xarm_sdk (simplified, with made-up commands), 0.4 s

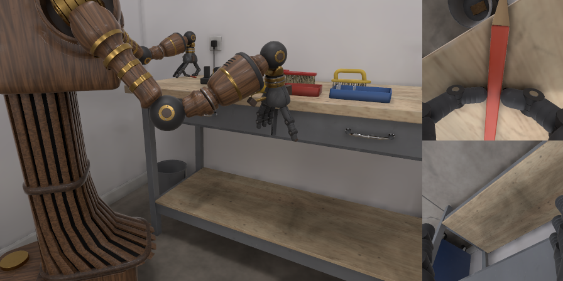R 624 -324 827, 19 9 -98, -19 98 5, 126, tips 0 -75 145, 23 74 147, 0 74 147, -23 74 147. L 539 663 900, 0 0 -100, 98 20 0, 12, tips 0 17 129, 23 -103 129, 0 -13 130, -23 -101 131. Camera 190 -1088 1075, 25 91 -32, 96 -27 0
right.set_servo_cartesian([624.3, -323.6, 827.4, 177.0, 12.0, -169.6])
right.set_gripper_position(850)
right.move_thumb(0.0, -75.3, 145.1)
right.move_index(23.0, 73.7, 146.7)
right.move_middle(0.0, 73.7, 146.7)
right.move_ring(-23.0, 73.7, 146.7)
left.set_servo_cartesian([538.8, 662.8, 899.9, -179.9, 0.1, 101.4])
left.set_gripper_position(83)
left.move_thumb(0.0, 17.1, 128.6)
left.move_index(23.0, -102.7, 129.0)
left.move_middle(0.0, -13.0, 130.1)
left.move_ring(-23.0, -100.7, 130.9)

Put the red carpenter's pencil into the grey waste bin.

right.set_servo_cartesian([624.6, -323.2, 827.3, 177.0, 11.9, -169.6])
right.move_index(23.0, 73.6, 146.8)
right.move_middle(0.0, 73.6, 146.8)
right.move_ring(-23.0, 73.6, 146.8)
left.set_servo_cartesian([538.7, 662.9, 897.5, -179.9, 0.2, 101.4])
left.set_gripper_position(0)
left.move_thumb(0.0, 13.4, 126.7)
left.move_index(23.0, -96.5, 134.2)
left.move_middle(0.0, -5.5, 126.2)
left.move_ring(-23.0, -95.6, 135.0)
